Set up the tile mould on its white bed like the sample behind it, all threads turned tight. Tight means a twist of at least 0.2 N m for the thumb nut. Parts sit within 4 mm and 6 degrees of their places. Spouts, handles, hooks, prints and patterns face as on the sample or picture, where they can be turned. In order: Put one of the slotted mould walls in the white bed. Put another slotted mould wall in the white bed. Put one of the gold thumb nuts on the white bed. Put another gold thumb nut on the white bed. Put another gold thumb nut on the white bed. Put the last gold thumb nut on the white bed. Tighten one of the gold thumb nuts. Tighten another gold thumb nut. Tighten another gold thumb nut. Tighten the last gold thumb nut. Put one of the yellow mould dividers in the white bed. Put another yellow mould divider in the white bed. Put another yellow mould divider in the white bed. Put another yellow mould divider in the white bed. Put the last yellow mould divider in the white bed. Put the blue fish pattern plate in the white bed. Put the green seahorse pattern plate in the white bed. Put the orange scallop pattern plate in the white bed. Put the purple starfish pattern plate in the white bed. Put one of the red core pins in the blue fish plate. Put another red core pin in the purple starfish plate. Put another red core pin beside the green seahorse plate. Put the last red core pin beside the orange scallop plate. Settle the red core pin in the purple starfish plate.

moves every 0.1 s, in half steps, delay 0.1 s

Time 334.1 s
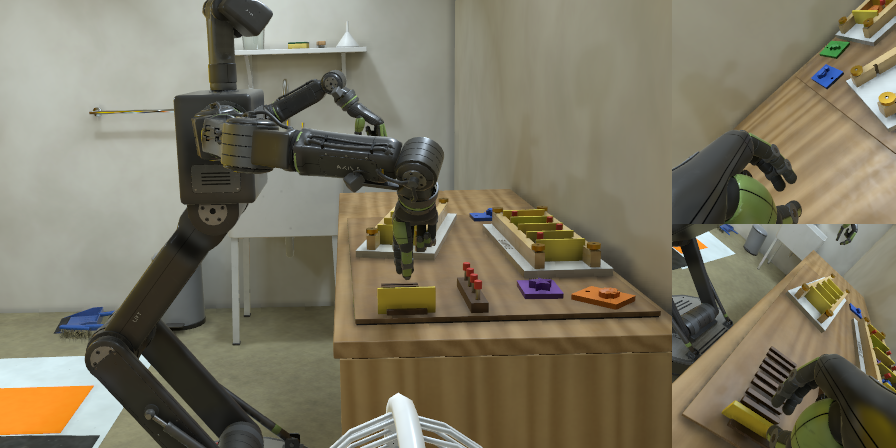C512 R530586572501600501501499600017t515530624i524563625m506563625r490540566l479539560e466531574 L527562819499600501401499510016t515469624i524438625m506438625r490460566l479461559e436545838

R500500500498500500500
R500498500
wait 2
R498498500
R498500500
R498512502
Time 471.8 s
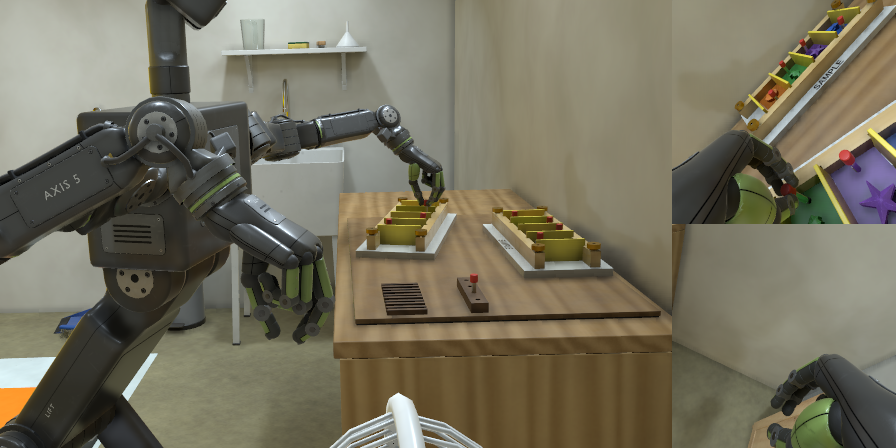C512 R489562435500600500598500481014t515532624i524561626m507562625r490540566l479539560e397546442 L556584725498600500404498526003t515461624i524443625m506443625r490458556l478458551e469542698

L500506498
L500506498
L500504498
hold
hold
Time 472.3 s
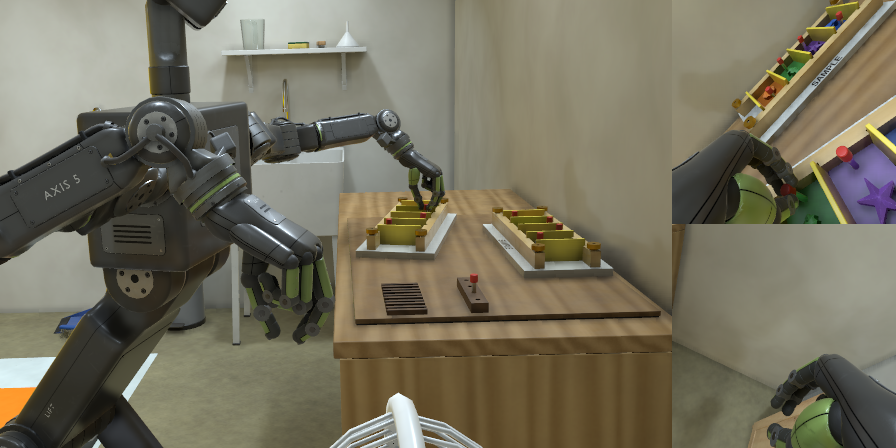C512 R489562435500600500598500481014t515532624i524561626m507562625r490540566l479539560e397546442 L556587725499600500404499526004t515461624i524443625m506443625r490458556l478458551e469543698

hold
L500504500500500498500
L500508500499500496500t501486495i498509497m500507497
L500506500t500495499i499503499m500502499
Lt500501500i500499500m500499500
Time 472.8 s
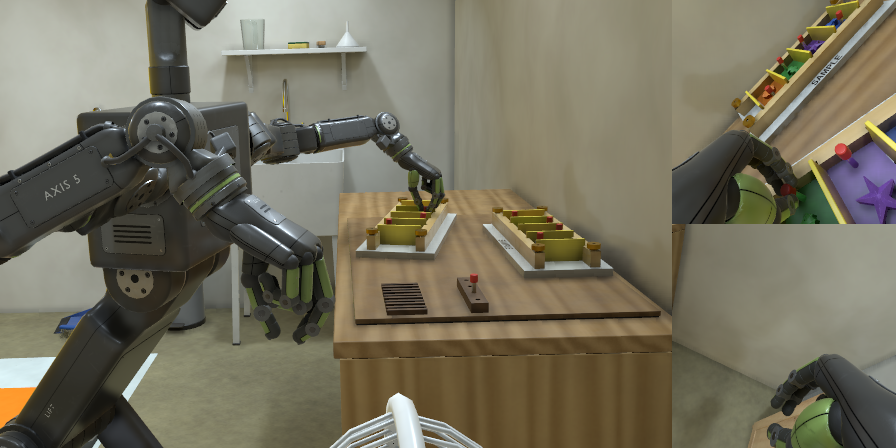C512 R489562435500600500598500481014t515532624i524561626m507562625r490540566l479539560e397546442 L556588725500600500403500526004t515462624i524443625m506443625r490458556l478458551e468543698

Lt500503500i500497500m500497500
Lt500504500i500496500m500496500
hold
hold
Lt500502500r500500503l500502504
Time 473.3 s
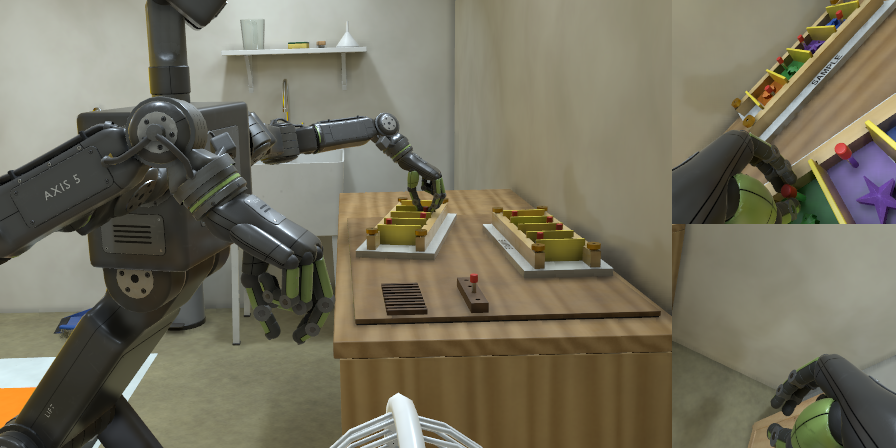C512 R489562436500600500598500481014t515532624i524561626m507562625r490540566l479539560e397546442 L556588725500600500404500526013t514466624i524438625m506439625r490458556l478458551e468543698

Lr500501504l500501503
Lt501502500r500502507l501502506
L502496498m501499500r500501504
Lr500500504l500500503
L502498498r500500502l500500502
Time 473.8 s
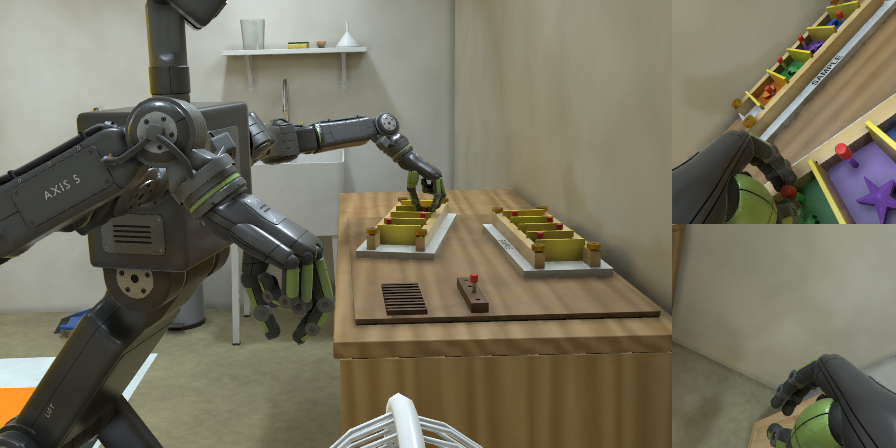C512 R489562435500600500598500481014t515532624i524561626m507562625r490540566l479539560e397546442 L556588725500600500403500526015t515468624i524438625m506438625r490459563l479461557e468543698

Lr500500502l500500502
Lr500500502
Lr500500502
Lr500501501
L500494498t500504500i500496500m500496500
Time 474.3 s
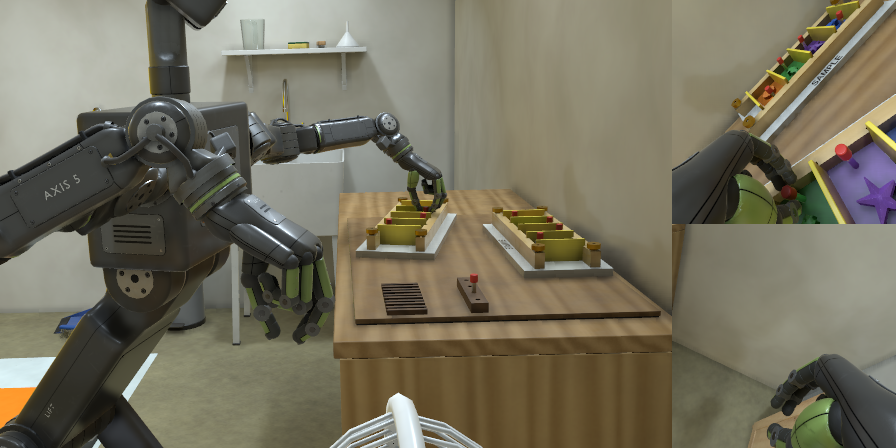C512 R489562435500600500598500481014t515532624i524561626m507562625r490540566l479539560e397546442 L556588725500600500404500526016t515468624i524438625m507437625r490459566l478461559e468543698

L500480498
L501464494
L502460463
L504466427
L503480405
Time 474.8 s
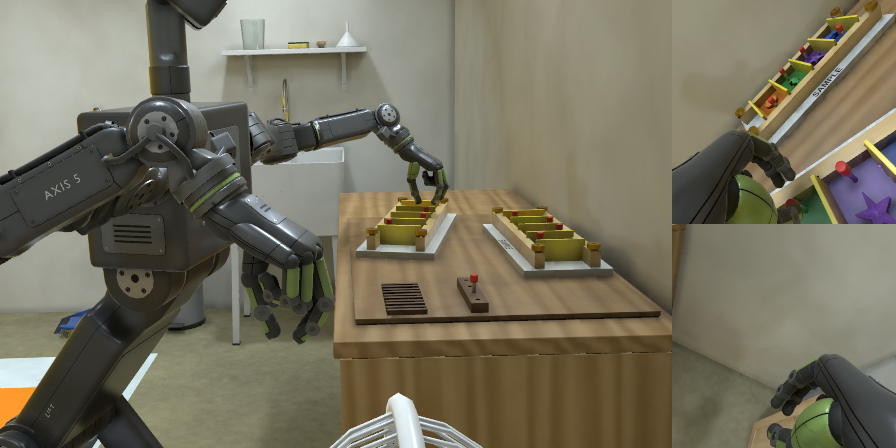C512 R489562436500600500598500481014t515532624i524561626m507562625r490540566l479539560e397546442 L557581719500600500403500526024t515472624i524434625m507434625r490460566l478461559e467543698

L503492395e473518500
L504498390e484514500
L506498390e492506500
L504498390
L504498390
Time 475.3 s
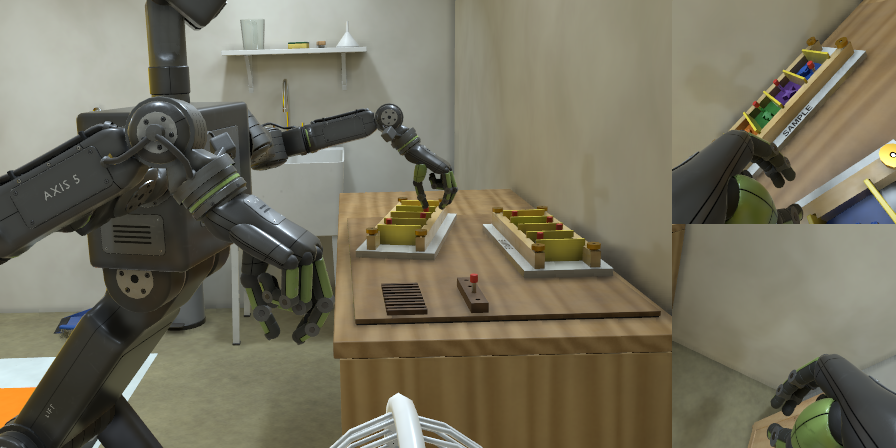C512 R489562435500600500598500481014t515532624i524561626m507562625r490540566l479539560e397546442 L558580691501600501403501526024t515472624i524434625m507434625r490460566l478461559e461546698

L504498390
L504500392e524490499
L504500392
L506498392500500500500
L504500392500500502500
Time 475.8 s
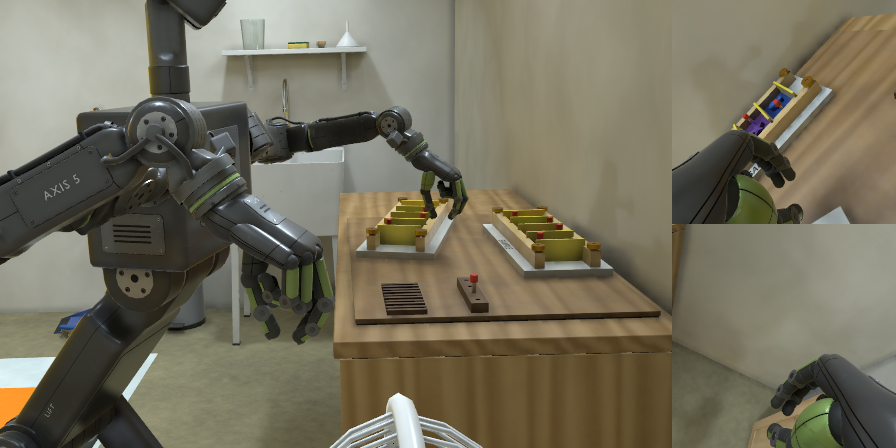C512 R489562435500600500598500481014t515532624i524561626m507562625r490540566l479539560e397546442 L559580661501600501403501526024t515472624i524434625m507434625r490460566l478461559e465543698

L504498392
L504498392
L504498392
L504498392
L503498393
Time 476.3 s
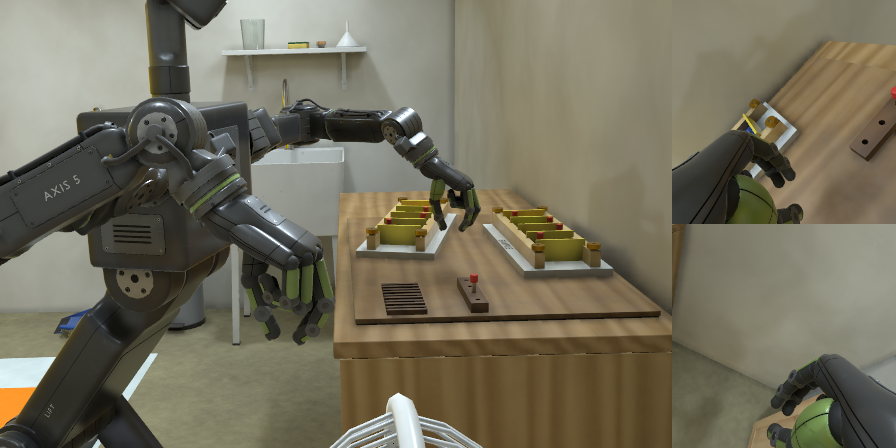C512 R489562435500600500598500481014t515532624i524561626m507562625r490540566l479539560e397546442 L560580631500600501404500526024t515472624i524434625m507434625r490460566l478461559e482533695

L503498395e582452455
L505500394
L505498394
L503500395
L504504401
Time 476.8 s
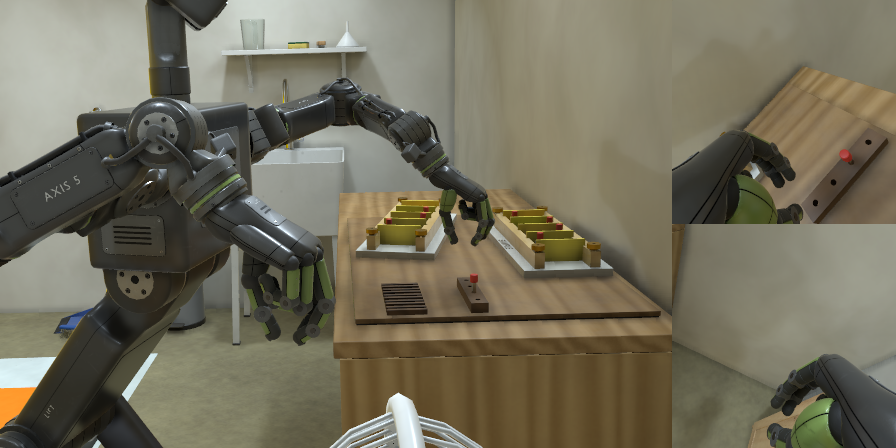C512 R489562435500600500598500481014t515532624i524561626m507562625r490540566l479539560e397546442 L561580602501600501404500526024t515472624i524434625m507434625r490460566l478461559e505520681

L503512413e561478427
L501520442
L500524471
L498516492
hold
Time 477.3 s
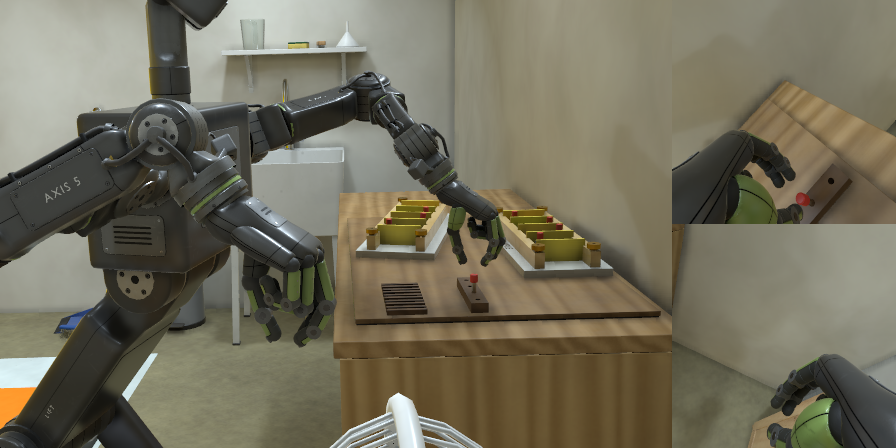C512 R489562435500600501598500481014t515532624i524561626m507562625r490540566l479539560e397546442 L562585584501600501404500526024t515472624i524434625m507434625r490460566l478461559e520517665

hold
hold
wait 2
L497498505
L497500507
hold
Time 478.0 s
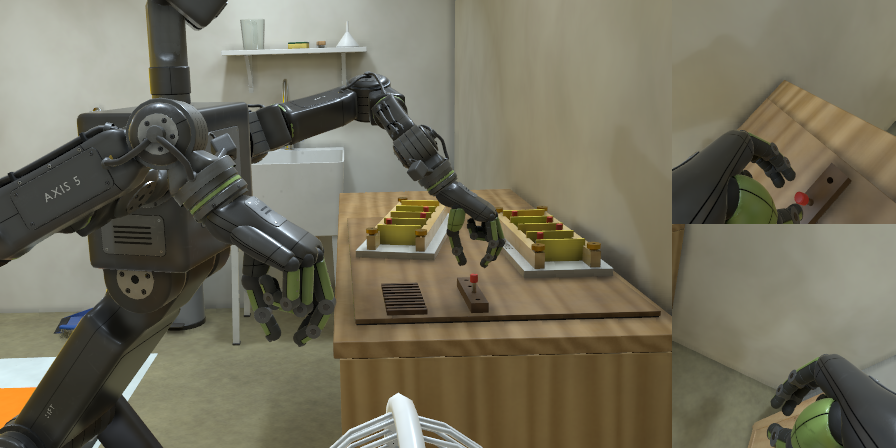C512 R489562435500600501598500481014t515532624i524561626m507562625r490540566l479539560e397546442 L562585585501600501404501526024t515472624i524434625m507434625r490460566l478461559e520517665

L499498504
hold
L498498502
L498506500500500502500
L498520500
L498530500500502502500
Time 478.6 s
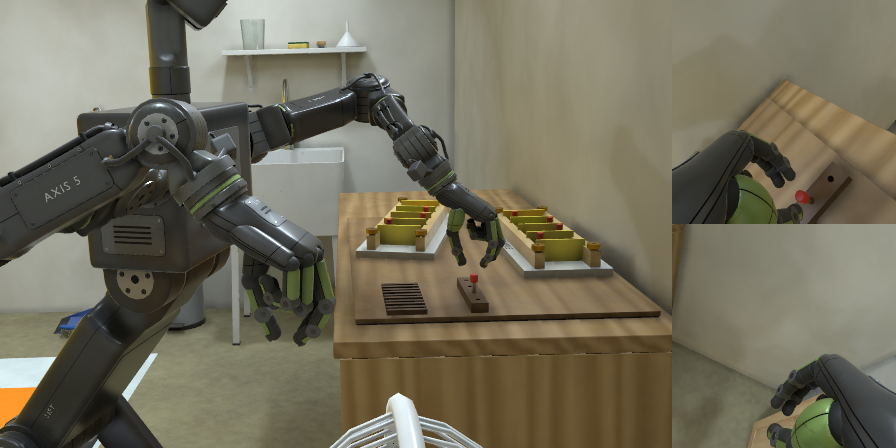C512 R489562435500600501598500481014t515532624i524561626m507562625r490540566l479539560e397546442 L562586585500600501404500526024t515472624i524434625m507434625r490460566l478461559e520518664

L498528500
L498520500t500494500i500504500m500504500
L498508500
L498502502i500504500m500504500
Lt500496500i500504500m500504500
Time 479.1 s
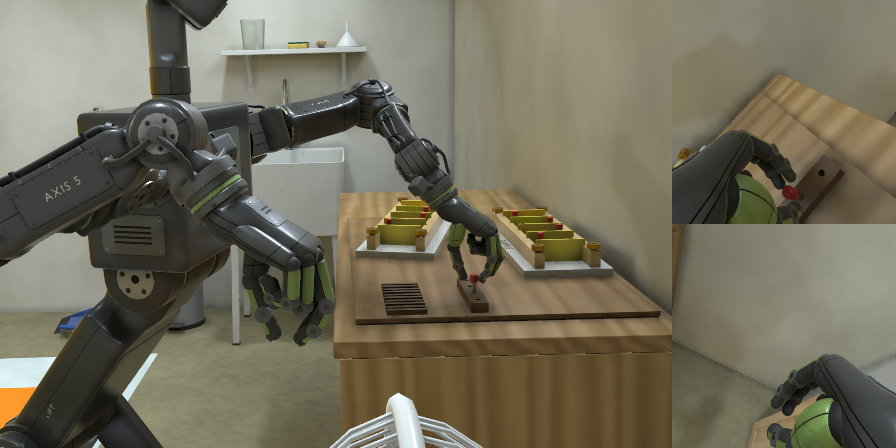C512 R489562435500600501598500481014t515532624i524561626m507562625r490540566l479539560e397546442 L562592585499600501404499527017t515469624i524437625m507436625r490460566l478461559e521520664

Lt500496500i500504500m500504500
Lt500496500i500504500m500504500
Lt500496500i500505500m500505500
Lt500501500i500505500m499500500
Lt500495498i499501499m499501499
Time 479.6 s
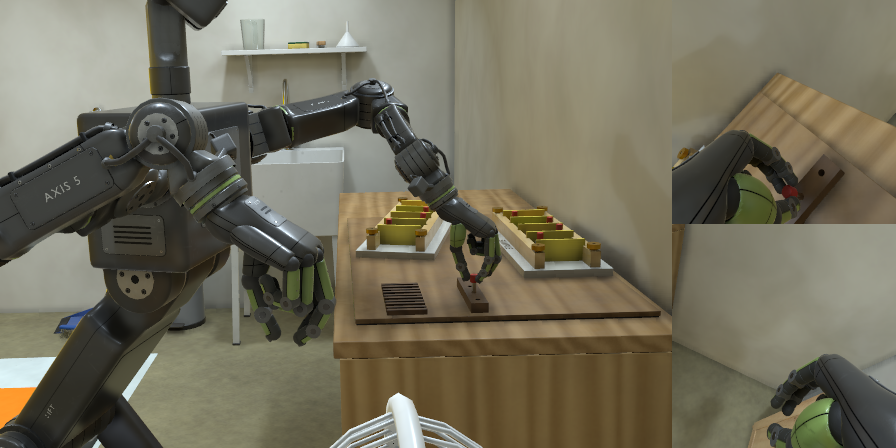C512 R489562435500600501598500481014t515532624i524561626m507562625r490540566l479539560e397546442 L562592585499600501404499527008t515464625i524442626m507441625r490460566l478461559e521520664

Lt501490496i499502498m499503498r500499498l501500498
L498492502t501489496r500500497
L498478502t501492498l501499497
L498466500i499504499r500500497
L498460500m500504498r500500497l500500498e494476501
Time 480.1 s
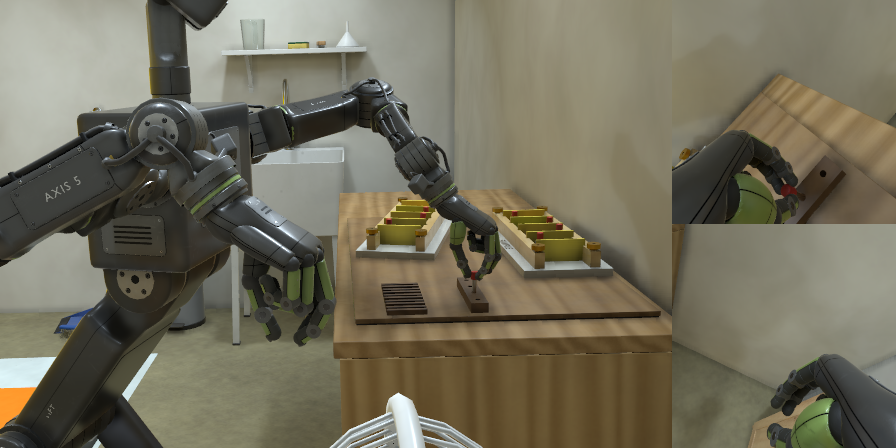C512 R489562435500600501598500481014t515532624i524561626m507562625r490540566l479539560e397546442 L562590585499600501404499527006t515462624i524442625m506441625r490460563l479460557e520520664

L498458502r500500497l500500498
L498464502
L498474502t501492497r500500497l500499498
Ll500499498
Li499505498r500499497l500499498
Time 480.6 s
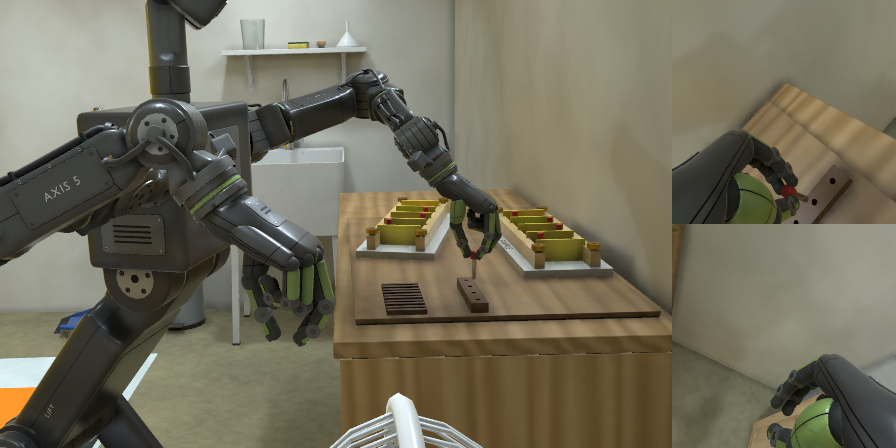C512 R489562435500600501598500481014t515532624i524561626m507562625r490540566l479539560e397546442 L562581585499600501404499527006t515462624i524442625m506442625r490460560l479460554e519515665

Lm500505498l500499498
Lt500491497
L499490504t501487496i499506498m500507498r499499499
L498472509500498500500t501484494i499508497m500507497
L497456525500496500500m500508496r499498499
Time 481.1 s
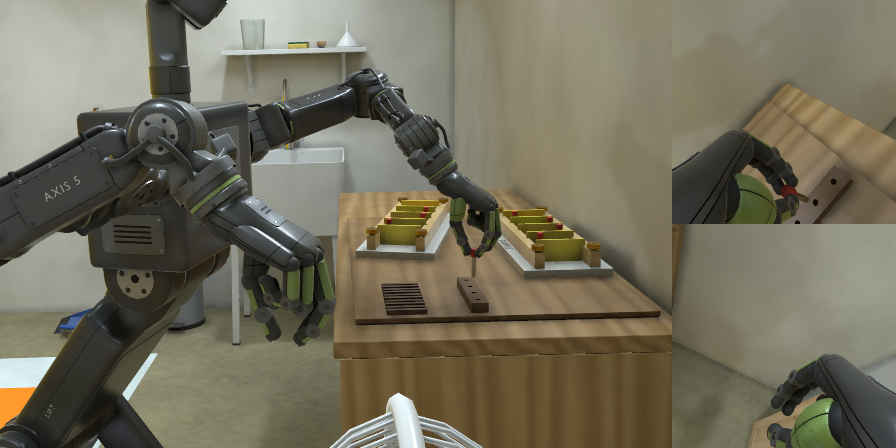C512 R489562435500600501598500481014t515532624i524561626m507562625r490540566l479539560e397546442 L562580585499600501404499527005t515462624i524443625m506442625r490459557l478458551e519515665

L494452555500494500500t501484494m500509496
L490460584500494500500
L488478603500492500500t501483494
L488494611500490500500e423532575
L488500611500490500500t502483493i497508497m500510495
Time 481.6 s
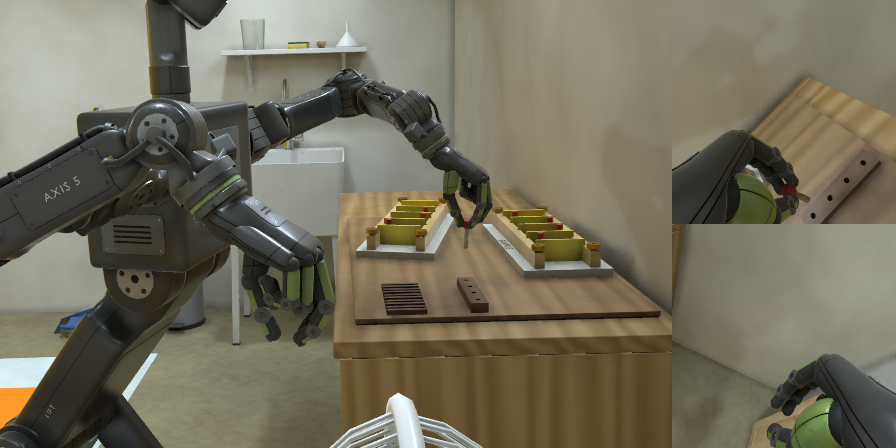C512 R489562435500600501598500481014t515532624i524561626m507562625r490540566l479539560e397546442 L560571605499600501402499520004t515461624i524443625m506441625r490457556l478458551e502518683

L488498609500492500500m500511495
L488498611500492500500t502483493i498509497
L488500611500490500500
L490500611500488500500
L490498611500488500500
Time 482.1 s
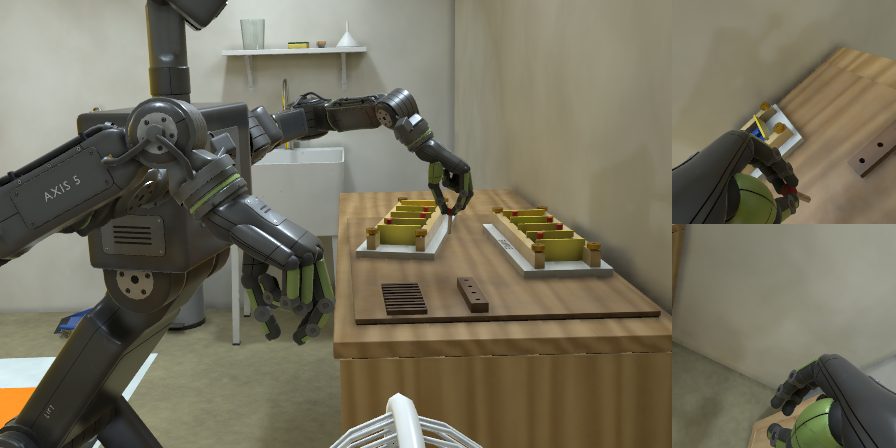C512 R489562435501600500598500481014t515532624i524561626m507562625r490540566l479539560e397546442 L557571635500600500401500512004t516461624i524444625m507441625r490457556l478458551e479534696

L490498609500490500500
L488500609500490502500e440548507
L488500609500488502500e446544504
L490498609500488500500e455538500
L490500609502488500500e461530499
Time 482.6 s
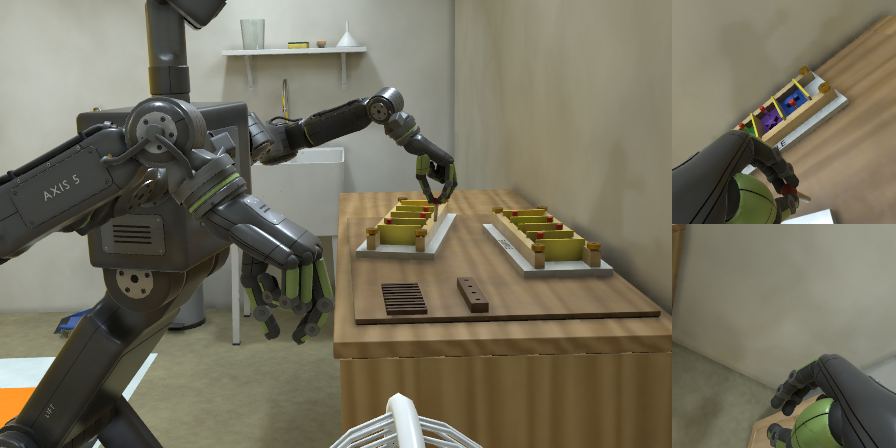C512 R489562435501600500598500481014t515532624i524561626m507562625r490540566l479539560e397546442 L554570662499600499400499502004t516461624i524444625m507441625r490457556l478458551e465544698

L492498608502490500500e469526497
L490500609500490500500
L490498609500488500500
L490498609502488500500m499512494
L492498608502490500500e496506499
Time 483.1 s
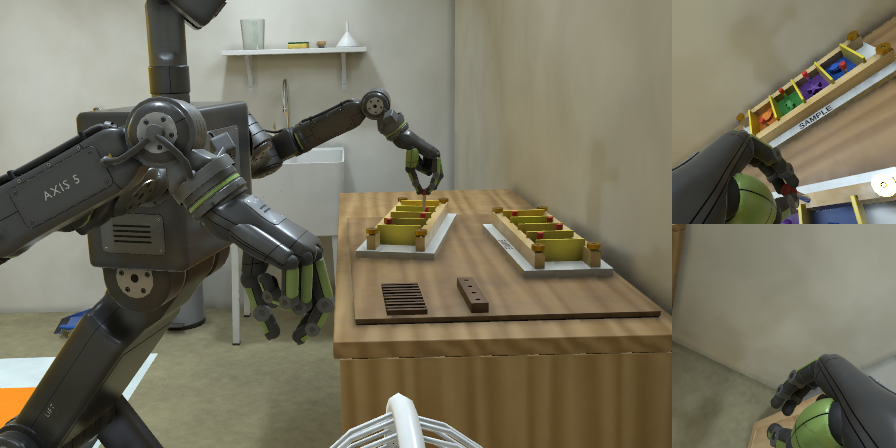C512 R489562435501600500598500481014t515532624i524561626m507562625r490540566l479539560e397546442 L551570693499600499400499492004t516461624i524444625m507441625r490457556l478458551e457550697

L492500608500490500500e504504499
L490498609500490500500e506496501
L490498609502490500500e515488503
L492498608502490500500e523484503
L491502607502490500500e530480504
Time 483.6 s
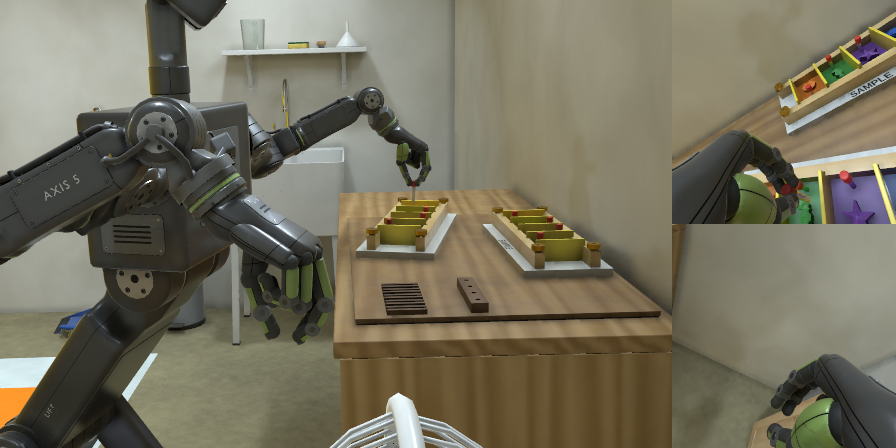C512 R489562435501600500598500481014t515532624i524561626m507562625r490540566l479539560e397546442 L548570723499600498402499482004t516461624i524444625m507441625r490457556l478458551e458550698

L491514596502492500500
L493534577502494500500
L497544552502494500500
L499536525
L501522506502498500500
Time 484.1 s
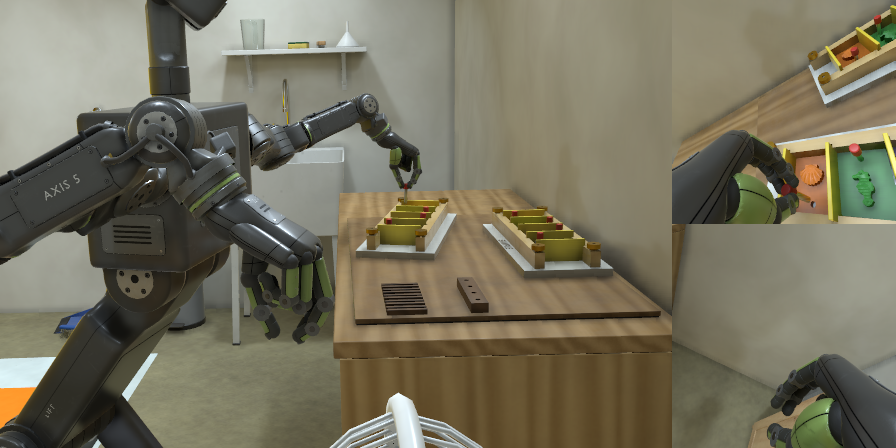C512 R489562436501600500598500481014t515532624i524561626m507562625r490540566l479539560e397546442 L545578747499600498403499475004t516461624i524444625m507441625r490457556l478458551e465546698

hold
L501500496
hold
hold
hold
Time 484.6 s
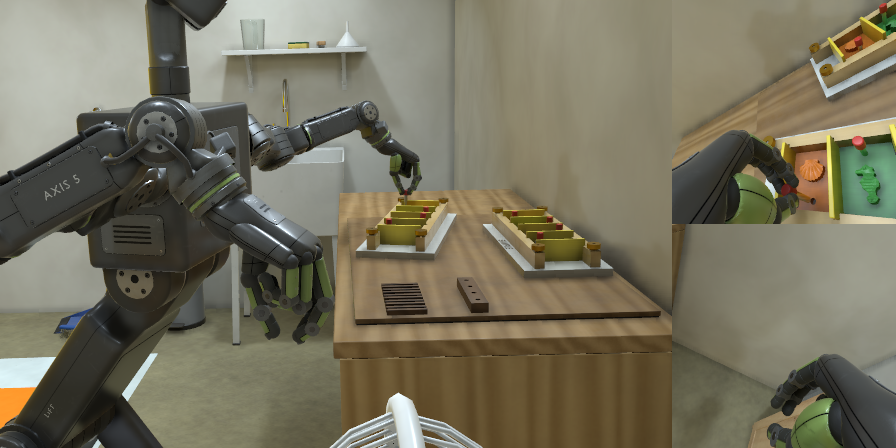C512 R489562436500600500598500481014t515532624i524561626m507562625r490540566l479539560e397546442 L546580747499600499403499475004t516461624i524444625m507441625r490457556l478458551e464546698

hold
hold
L501496496
L503496493
Li497508497m499513493
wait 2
L500506500
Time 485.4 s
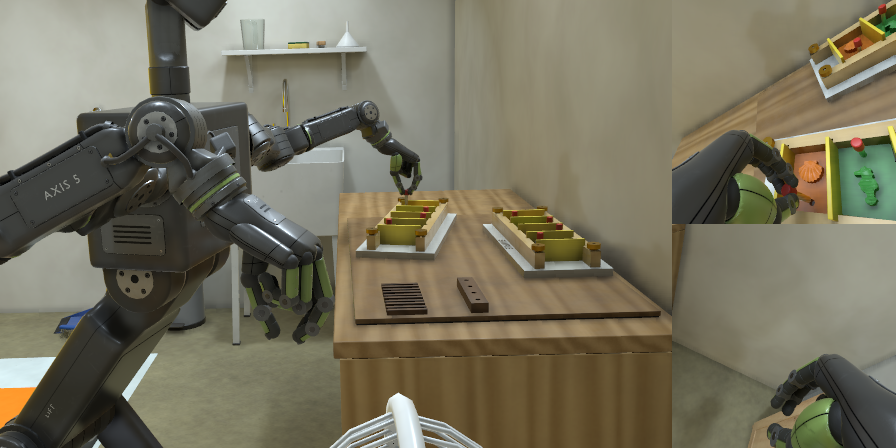C512 R489562436500600500598500481014t515532624i524561626m507562625r490540566l479539560e397546442 L546580747499600499403499475004t516461624i524443625m507442625r490457556l478458551e464546698

L500516500500498500500
L500518500
L500516498
L500510498
L500508498
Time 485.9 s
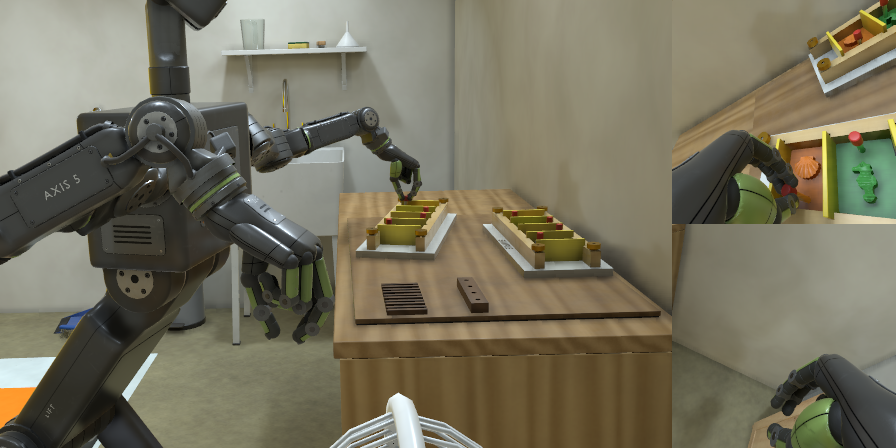C512 R489562436500600500598500481014t515532624i524561626m507562625r490540566l479539560e397546442 L546585747499600499403499474004t516461624i524443625m507442625r490457556l478458551e463547698

L502506498
L500508498
hold
L498508500500500502500
hold
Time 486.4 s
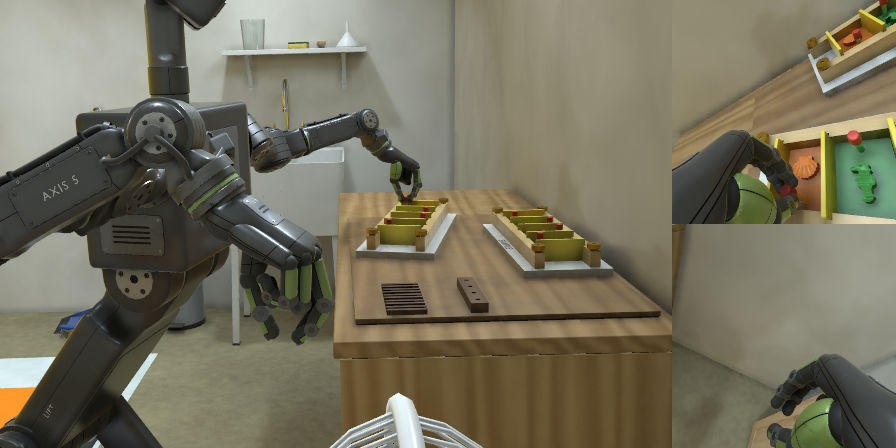C512 R488562435501600500598499481014t515532624i524561626m507562625r490540566l479539560e397546442 L546585747500600499403500474004t516462624i524443625m507442625r490457556l478458551e463547698

hold
L500502500
L500496500
L500490500
L502484498
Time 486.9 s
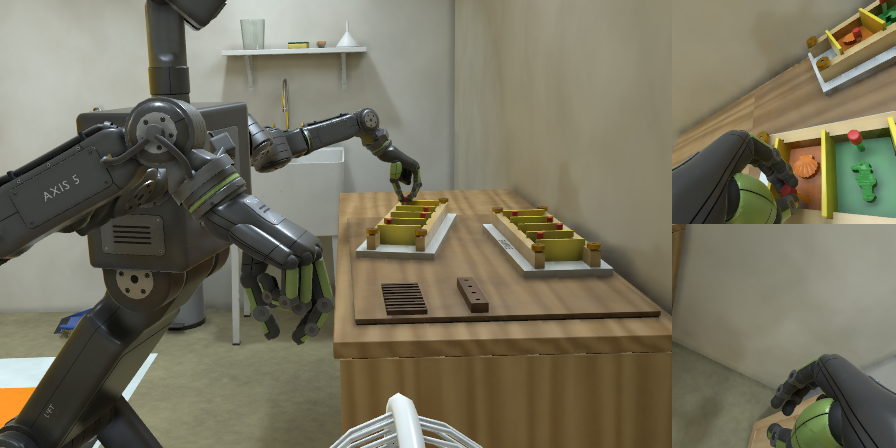C512 R489562435501600500598500481014t515532624i524561626m507562625r490540566l479539560e397546442 L546585747499600499403499474004t516462624i524443625m507442625r490457556l478458551e463547698

hold
hold
hold
hold
L500502500503500497500
L500506498507500494500
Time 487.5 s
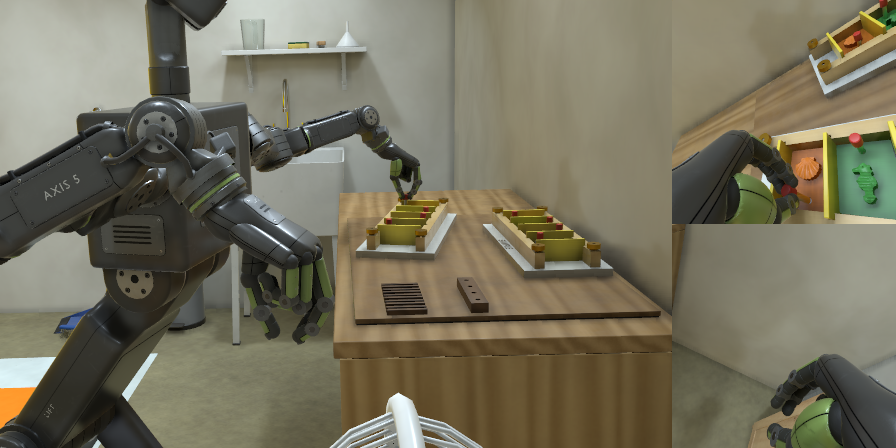C512 R489562435501600500598500481014t515532624i524561626m507562625r490540566l479539560e397546442 L546583747499600499403499474004t516462624i524443625m507442625r490457556l478458551e463547698

L500508498
L500508498502500498500
L500506498
L502506498
L502504498
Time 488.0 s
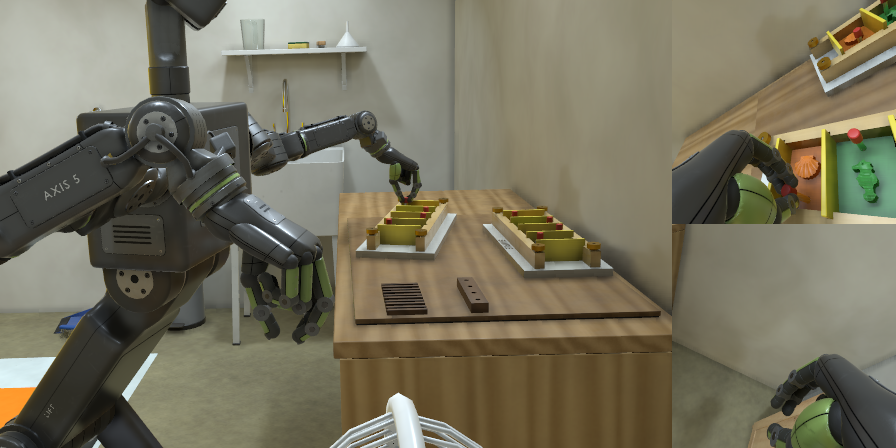C512 R489562436501600500598500481014t515532624i524561626m507562625r490540566l479539560e397546442 L546586747502600502403503474004t516462624i524443625m507442625r490457556l478458551e461549698

hold
hold
hold
L500500498t502483493i499507497m498513492e504508499
L500504498
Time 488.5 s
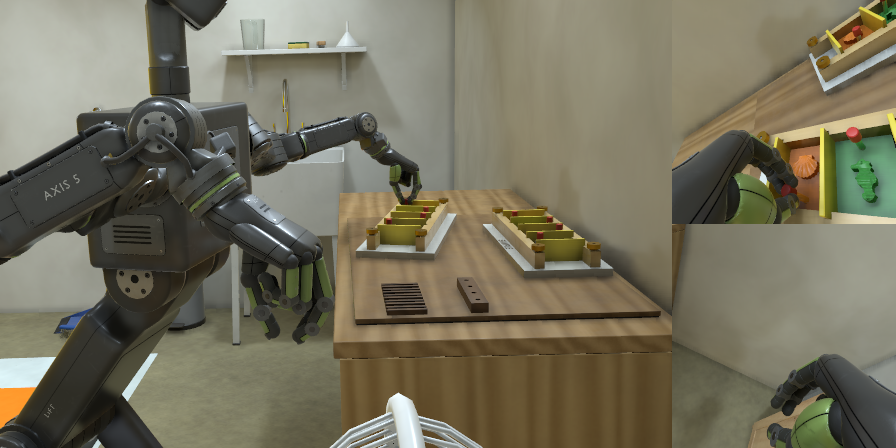C512 R489562436501600500598500481014t515532624i524561626m507562625r490540566l479539560e397546442 L546586747502600502403503474004t516462624i524443625m507442625r490457556l478458551e461549698

hold
hold
Lt501484494i498508497m500510495
hold
Lt499485495i497510497m501508497
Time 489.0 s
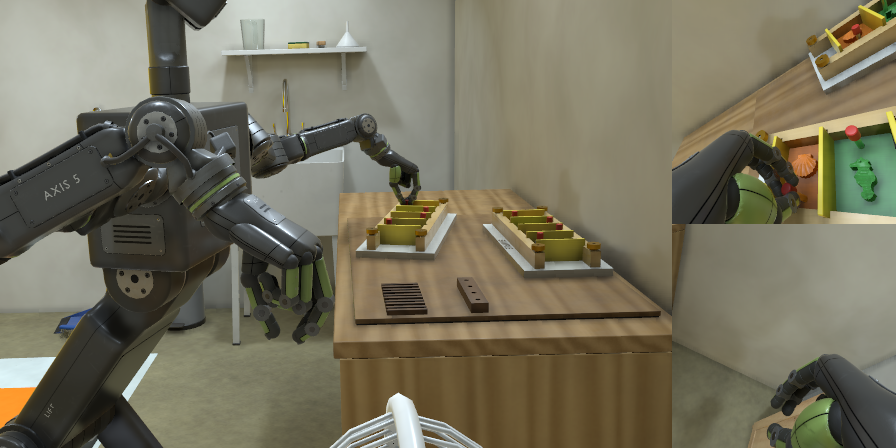C512 R489562436501600500598500481014t515532624i524561626m507562625r490540566l479539560e397546442 L546587747502600502403503474002t517460623i525442625m504446622r490457556l478458551e461550697

hold
hold
L502500500
L500500500502500500500t497491496i498508497m500503498
Lt499497499i499503499m500501499
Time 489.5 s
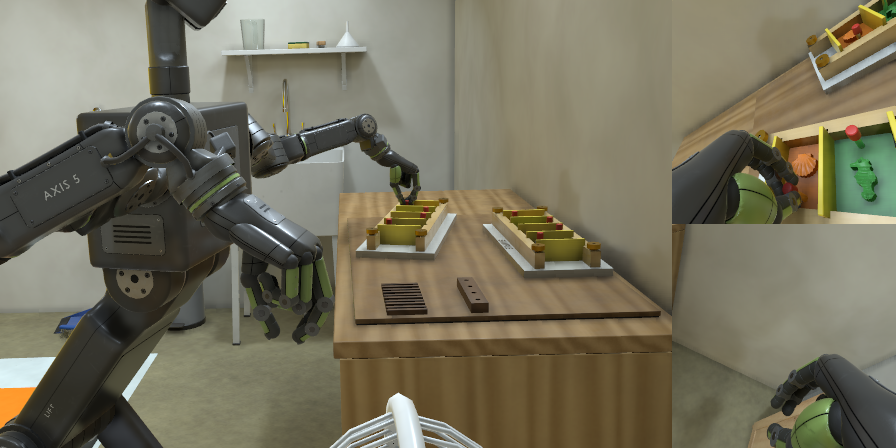C512 R489562436501600500598500481014t515532624i524561626m507562625r490540566l479539560e397546442 L546587747502600503403503474002t519460624i524441626m506447623r490457556l478458551e461550697

L502498498t500501500i500499500m500499500
Lt500503500i500497500m500496500
Lt499504500i500495500m500495501
hold
Lt500502500i500498500m500497500
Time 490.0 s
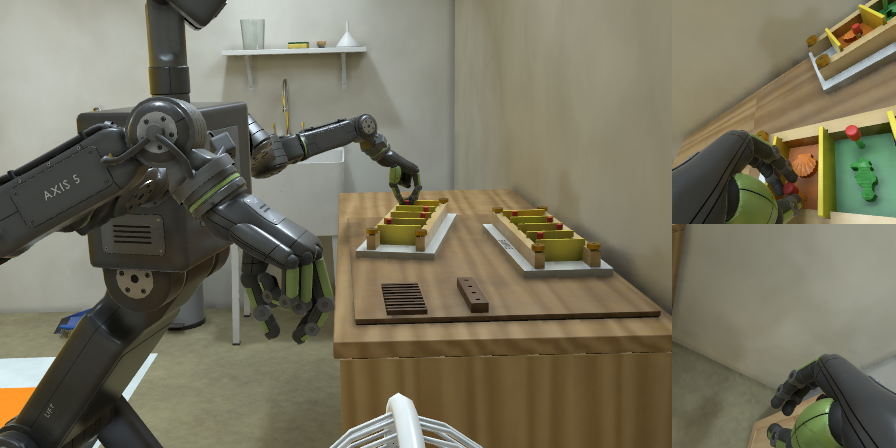C512 R489562436501600500598500481014t515532624i524561626m507562625r490540566l479539560e397546442 L546587747502600503403503474010t518464624i525437626m506442623r490457556l478458551e461550697

Lt499503500i499501500m500498501r500500503l501502502
Lt498503500m501497501r500501504l501503503
L502498500t497503500r500502507l500502505
Ll500501504
Lm500499501r500500503
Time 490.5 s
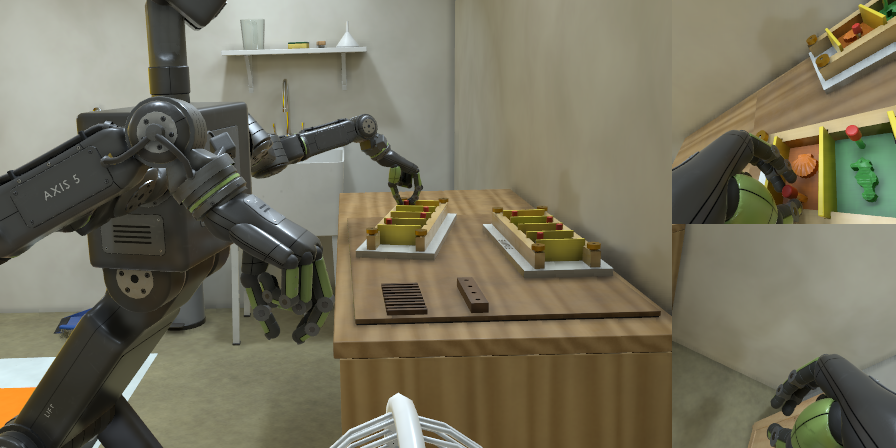C512 R489562436501600500598500481014t515532624i524561626m507562625r490540566l479539560e397546442 L546587747502600503403503474016t516468624i524437626m506439624r490459561l478461555e461550697

Lr500500502l501500502
Lr500500502
Ll500500502
L502494498r500500502l500500502
L502478498r500501501
L502458498
L501434496500506500500
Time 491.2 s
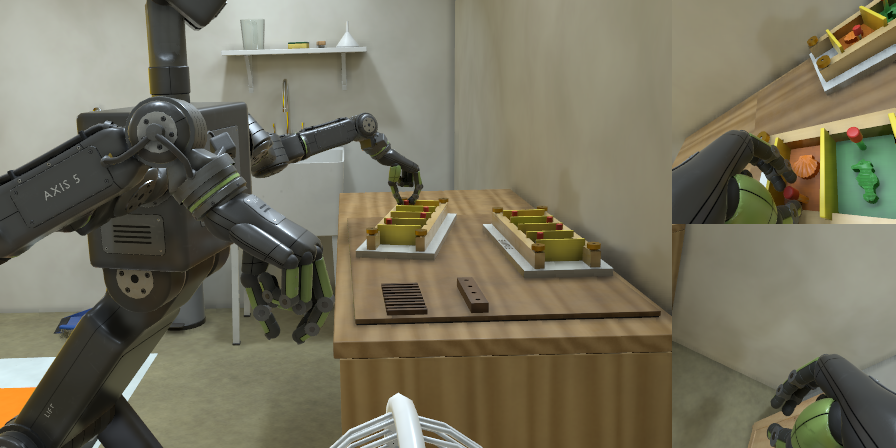C512 R489562436500600500598500481014t515532624i524561626m507562625r490540566l479539560e397546442 L546586747503600503404503474016t515469624i524437626m506438625r490459566l478461559e461550697

L502416489500510500500
L503406475500514502500
L504408456500516502500
L505432429500518502500e504502499
L505462405498518502500
